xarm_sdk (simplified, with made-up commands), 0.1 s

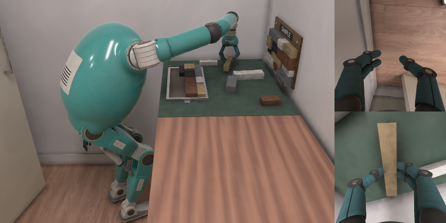R 665 -70 846, 0 0 -100, -68 73 0, 23, tips 0 -21 145, 12 19 146, -12 19 146. L -118 397 248, -3 7 -100, -48 -88 -5, 40, tips 0 29 146, 12 -28 147, -12 -28 147. Base. Camera -426 -1448 1484, 39 78 -49, 89 -46 -3
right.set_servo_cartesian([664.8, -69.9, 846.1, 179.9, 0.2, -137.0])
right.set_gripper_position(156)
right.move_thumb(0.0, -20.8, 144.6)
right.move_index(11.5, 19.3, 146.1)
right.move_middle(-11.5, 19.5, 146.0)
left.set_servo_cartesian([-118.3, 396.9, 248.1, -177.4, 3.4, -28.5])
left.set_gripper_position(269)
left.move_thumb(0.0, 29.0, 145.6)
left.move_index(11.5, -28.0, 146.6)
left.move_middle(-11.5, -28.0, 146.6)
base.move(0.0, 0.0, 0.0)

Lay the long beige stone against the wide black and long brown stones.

right.set_servo_cartesian([634.3, -70.7, 873.5, 180.0, 0.2, -135.2])
right.set_gripper_position(55)
right.move_thumb(0.0, 2.1, 134.6)
right.move_index(11.5, 0.7, 139.2)
right.move_middle(-11.5, 2.2, 139.4)
left.set_servo_cartesian([-118.4, 396.7, 248.0, -177.4, 3.4, -28.5])
left.set_gripper_position(272)
left.move_thumb(0.0, 28.7, 145.8)
left.move_index(11.5, -28.3, 146.7)
left.move_middle(-11.5, -28.3, 146.7)
base.move(-0.2, -0.2, 0.0)
